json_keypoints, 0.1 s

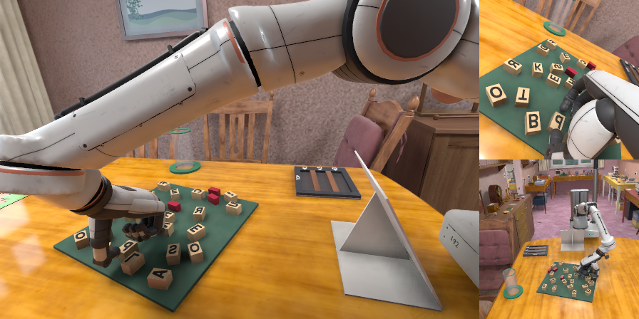R 818 20 27, 16 0 -99, -13 -99 -2, 23, tips 23 36 155, 24 98 157, 9 62 106, -14 57 94, -30 56 85. Base. Camera 471 361 376, 23 -91 -35, -97 -23 -4
{"arm": {"points": [798.6, 20.8, 145.7, 820.6, 41.5, 27.6, 815.2, -0.7, 26.9], "thumb": [23.5, 35.9, 154.6], "index": [23.9, 97.8, 156.8], "middle": [8.7, 61.8, 105.6], "ring": [-13.7, 57.1, 93.7], "little": [-30.3, 55.5, 84.5]}, "base": [0.0, 0.0, 0.000]}

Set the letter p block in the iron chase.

{"arm": {"points": [798.9, 21.2, 146.0, 820.4, 38.1, 27.8, 815.6, 3.0, 27.2], "thumb": [24.5, 40.8, 154.6], "index": [24.9, 92.1, 156.8], "middle": [8.6, 62.0, 106.3], "ring": [-13.7, 57.2, 93.6], "little": [-30.1, 55.3, 84.5]}, "base": [-0.2, 0.0, 0.000]}
